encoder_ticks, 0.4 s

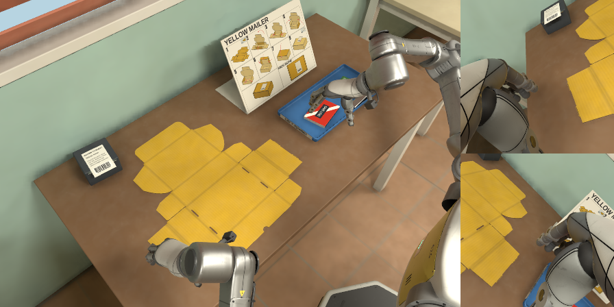R joints 63 80 -26 124 -100 95 -125, 494 -265 1045, 0 0 -100, 100 0 0, 104, tips 9 -10 133, 25 112 135, 7 113 135, -11 113 131. L joints 43 65 -20 125 59 -96 52, 611 333 975, 0 0 -100, -100 0 0, 104, tips 9 10 133, 25 -112 135, 6 -113 135, -11 -113 131. Torso joints 592. Base. Camera 306 570 1901, 34 -51 -79, -84 -55 0
2770,2959,1750,3454,912,3129,628,104,9,-10,133,25,112,135,7,113,135,-11,113,131,2541,2782,1823,3473,2715,957,2636,104,9,10,133,25,-112,135,6,-113,135,-11,-113,131,592,0,0,2048

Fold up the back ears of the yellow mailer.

2769,2960,1752,3454,913,3128,627,104,9,-10,133,25,112,135,7,113,135,-11,113,131,2542,2782,1823,3475,2715,955,2638,104,9,10,133,25,-112,135,6,-113,135,-11,-113,131,592,16,95,1954
